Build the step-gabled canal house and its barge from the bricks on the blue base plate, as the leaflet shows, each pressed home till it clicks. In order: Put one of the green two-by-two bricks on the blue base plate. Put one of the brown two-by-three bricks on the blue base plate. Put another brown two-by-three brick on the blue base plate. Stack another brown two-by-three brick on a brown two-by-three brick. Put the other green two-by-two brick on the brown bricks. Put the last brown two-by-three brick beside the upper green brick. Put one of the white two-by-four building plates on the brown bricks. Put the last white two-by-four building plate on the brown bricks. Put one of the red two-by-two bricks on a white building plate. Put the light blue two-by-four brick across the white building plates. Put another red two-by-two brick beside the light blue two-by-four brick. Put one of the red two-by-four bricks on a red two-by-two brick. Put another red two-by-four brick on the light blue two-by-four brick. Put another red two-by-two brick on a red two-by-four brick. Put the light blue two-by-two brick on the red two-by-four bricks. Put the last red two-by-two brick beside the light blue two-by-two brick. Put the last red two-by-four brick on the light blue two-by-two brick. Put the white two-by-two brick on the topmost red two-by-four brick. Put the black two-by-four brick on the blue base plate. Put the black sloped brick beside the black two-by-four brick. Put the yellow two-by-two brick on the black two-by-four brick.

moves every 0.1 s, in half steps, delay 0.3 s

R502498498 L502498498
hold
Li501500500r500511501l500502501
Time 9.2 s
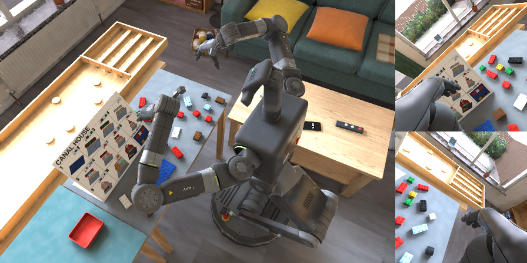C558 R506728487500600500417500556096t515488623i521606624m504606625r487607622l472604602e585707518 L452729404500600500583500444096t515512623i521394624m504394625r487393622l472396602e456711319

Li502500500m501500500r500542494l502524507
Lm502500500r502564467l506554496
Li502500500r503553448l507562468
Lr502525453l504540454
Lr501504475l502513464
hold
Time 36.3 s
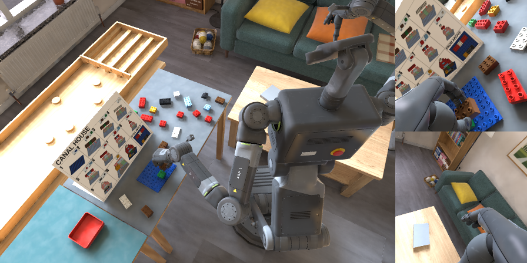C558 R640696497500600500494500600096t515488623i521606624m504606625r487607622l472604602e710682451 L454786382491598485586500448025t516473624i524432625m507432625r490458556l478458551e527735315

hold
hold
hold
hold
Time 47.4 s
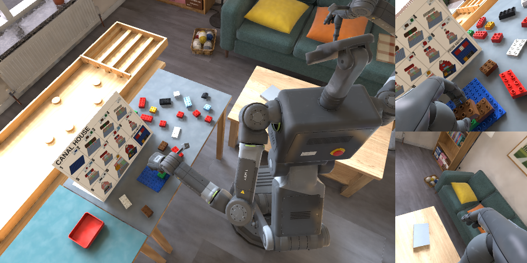C558 R640696497500600500494500600096t515488623i521606624m504606625r487607622l472604602e710682451 L452782377500600500579500439025t514473624i524433625m507432625r490457556l478458551e533739317

L495514491t504471489i498515495m498515494
L502508502
L501502504498500500500
hold
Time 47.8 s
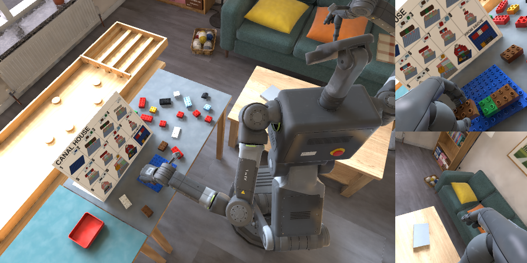C558 R640696497500600500494500600096t515488623i521606624m504606625r487607622l472604602e710682451 L444786365500600501586500449025t514473624i524433625m507432625r490457556l478458551e533739316

hold
hold
hold
hold
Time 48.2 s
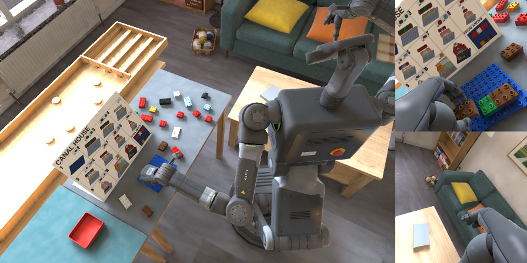C558 R640696497500600500494500600096t515488623i521606624m504606625r487607622l472604602e710682451 L444787365500600500586500449026t514473624i524433625m506432625r490457556l478458551e533740317

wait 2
L503500505
L505502505
L505510505
L504516503
L502518502
L502516502t504470488i497516495
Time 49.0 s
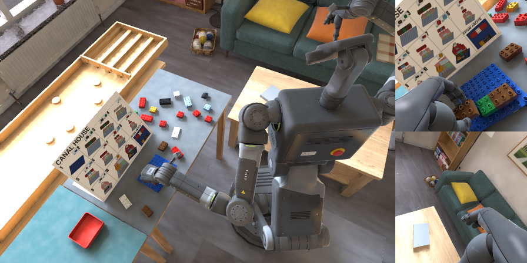C558 R640696497500600500494500600096t515488623i521606624m504606625r487607622l472604602e710682451 L445787365500600500586500449026t514473624i524433625m506432625r490457556l478458551e534740317

L502514502
L502510502
L500508502
L500506502t505469488m500516494
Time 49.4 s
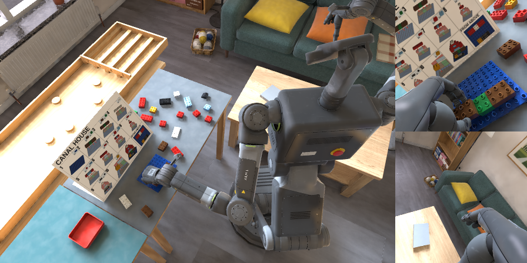C558 R640696497500600500494500600096t515488623i521606624m504606625r487607622l472604602e710682451 L445791365500600500586500449025t514473624i524433625m506432625r490457556l478458551e534741318

L500504502
hold
hold
L502508502
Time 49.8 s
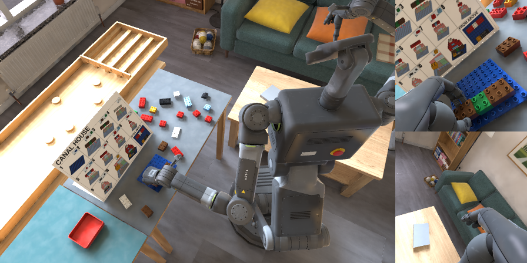C558 R640696497500600500494500600096t515488623i521606624m504606625r487607622l472604602e710682451 L445793366500600500586500449025t515473624i523433625m506433625r490457556l478458551e535742318

L501516504
L501522504
L502528502
L500526502
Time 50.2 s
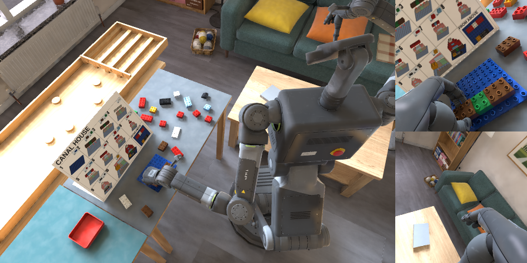C558 R640696497500600500494500600096t515488623i521606624m504606625r487607622l472604602e710682451 L445793366499600500586500449025t515473624i523433625m507433625r490457556l478458551e535742318

Lt504467487
L502512502t505465486i498517495m499516494
L502504502t505464485m499517493
Li498518494
